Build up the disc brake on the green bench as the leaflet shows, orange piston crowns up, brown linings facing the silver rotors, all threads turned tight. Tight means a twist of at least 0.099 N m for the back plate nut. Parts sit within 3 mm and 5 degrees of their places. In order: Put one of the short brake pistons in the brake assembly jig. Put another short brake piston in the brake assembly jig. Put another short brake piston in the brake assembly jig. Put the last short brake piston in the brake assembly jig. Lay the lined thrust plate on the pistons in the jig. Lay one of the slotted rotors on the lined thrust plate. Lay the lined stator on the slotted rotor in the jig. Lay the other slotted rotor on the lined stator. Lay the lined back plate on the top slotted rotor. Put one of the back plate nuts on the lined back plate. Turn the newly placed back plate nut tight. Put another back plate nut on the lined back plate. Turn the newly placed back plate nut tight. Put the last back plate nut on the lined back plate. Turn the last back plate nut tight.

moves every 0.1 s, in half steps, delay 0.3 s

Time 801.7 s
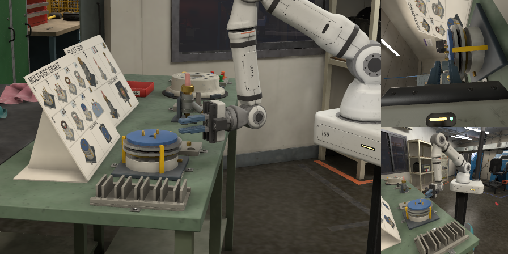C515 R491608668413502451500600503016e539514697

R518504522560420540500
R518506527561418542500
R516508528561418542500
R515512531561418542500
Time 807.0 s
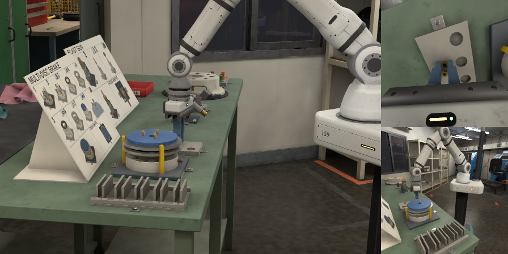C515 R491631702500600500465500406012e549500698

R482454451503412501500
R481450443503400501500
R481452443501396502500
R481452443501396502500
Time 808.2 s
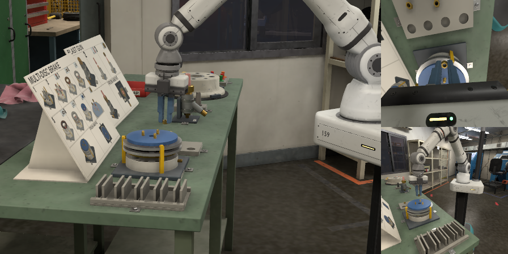C515 R481608672497600500599503487012e557493684

R490488471500450500500
R496494487500474500500
R497498495
hold
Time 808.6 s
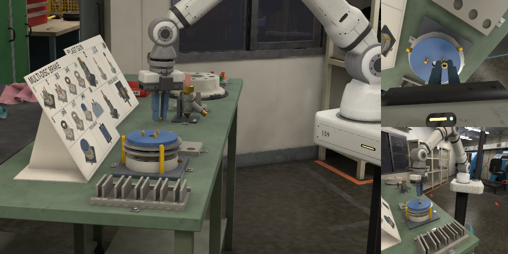C515 R478604662497600499589503546012e556494679

hold
hold
hold
R500502500
R500504500
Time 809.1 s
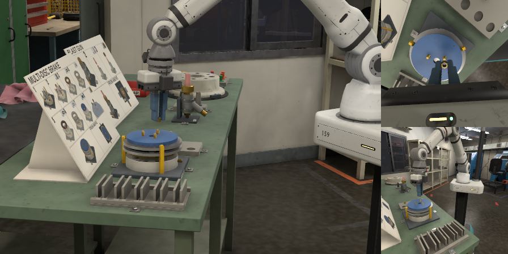C515 R477604661497600499585503552012e556495678

R499506498
R499508498
R500510500
R500510500
R500510500
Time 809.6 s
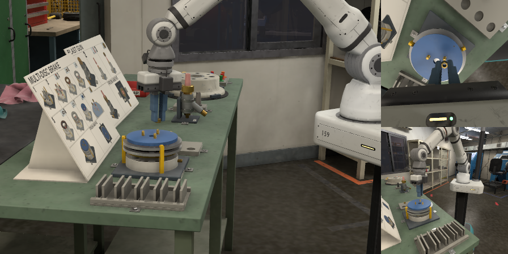C515 R477604661497600499585503552012e555495678

R500510500
R500510500
R500510500
R500512500
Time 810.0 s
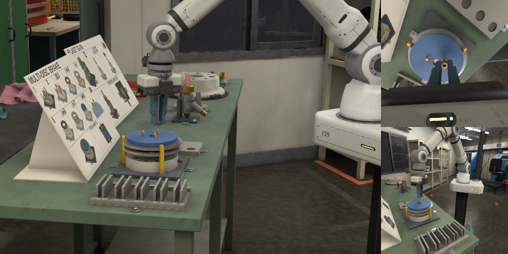C515 R477606661497600499585503552012e554496678

R500512500
R500510500
R501508502
R501508502
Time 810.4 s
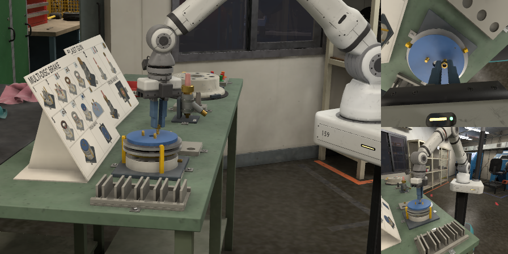C515 R477609660497600499585503552012e554497678

R500508500
hold
hold
R500504500498548501500
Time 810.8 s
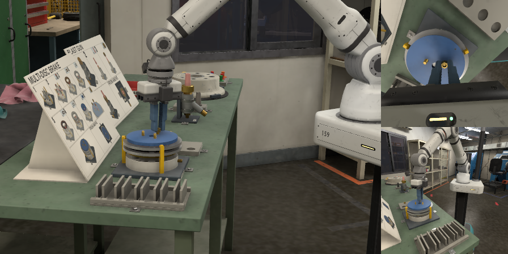C515 R477611661497600499585503552012e553498678

R500504500496598500500
R500504500495624498500
R500504500495626498500
R500504500495628498500
